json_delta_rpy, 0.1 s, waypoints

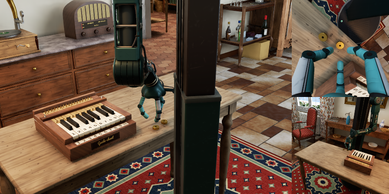R 1 -234 66, 1 1 -100, 69 73 1, 42, tips 0 -29 153, 25 14 153, -25 15 152. Base. Camera 93 971 680, -5 -92 -40, -100 6 -3

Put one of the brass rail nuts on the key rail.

{"arm": {"position": {"x": -6.1, "y": -0.5, "z": -13.6}, "rotation": {"roll": -0.5, "pitch": 0.6, "yaw": -0.4}, "index": {"index_x": 0.0, "index_y": 0.6, "index_z": 0.1}, "middle": {"middle_x": -0.5, "middle_y": 0.4, "middle_z": 0.2}}}
